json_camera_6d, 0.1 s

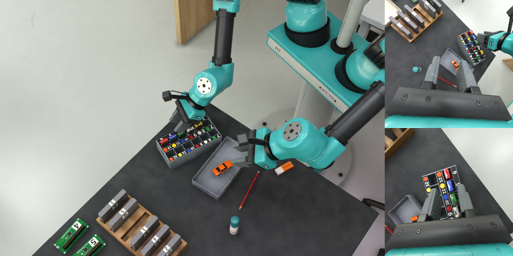R -47 -13 1440, -54 66 53, -37 -75 55, 33. L 125 72 1158, -69 24 68, 12 -89 44, 33. Camera 1332, -3 -54 -84
{"right": {"position": [-0.047, -0.013, 1.440], "rotation": [-0.757, -0.094, -0.646, -0.374, -0.749, 0.547], "gripper": 0.033}, "left": {"position": [0.125, 0.072, 1.158], "rotation": [-0.712, -0.388, -0.586, 0.123, -0.890, 0.440], "gripper": 0.033}}

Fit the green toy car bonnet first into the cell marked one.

{"right": {"position": [-0.044, -0.007, 1.450], "rotation": [-0.715, -0.012, -0.699, -0.477, -0.723, 0.501], "gripper": 0.033}, "left": {"position": [0.125, 0.072, 1.158], "rotation": [-0.712, -0.388, -0.585, 0.123, -0.890, 0.440], "gripper": 0.033}}
